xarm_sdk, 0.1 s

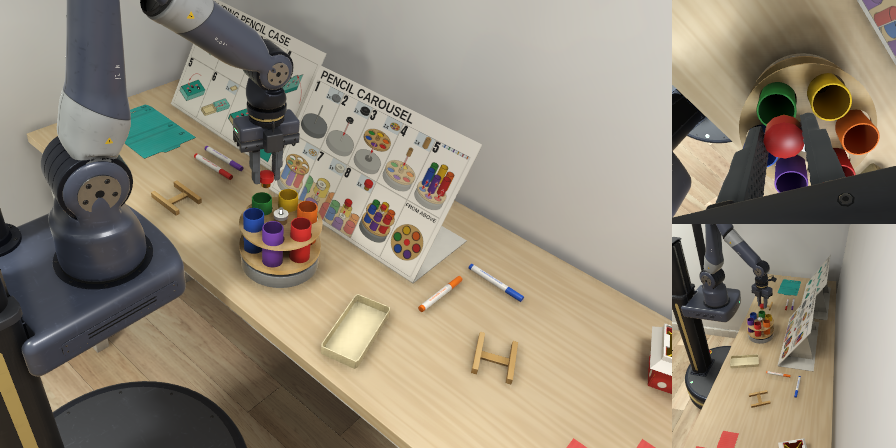R 371 -66 186, -1 0 -100, 93 -36 -1, 29. Base. Camera -306 -831 907, 59 50 -63, 69 -72 7
arm.set_servo_cartesian([370.6, -66.3, 186.4, -179.7, 0.0, 68.6])
arm.set_gripper_position(222)
base.move(0.0, 0.0, 0.0)

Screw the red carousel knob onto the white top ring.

arm.set_servo_cartesian([370.5, -98.9, 178.1, -179.6, 0.2, 69.2])
arm.set_gripper_position(177)
base.move(0.0, 0.1, 0.0)
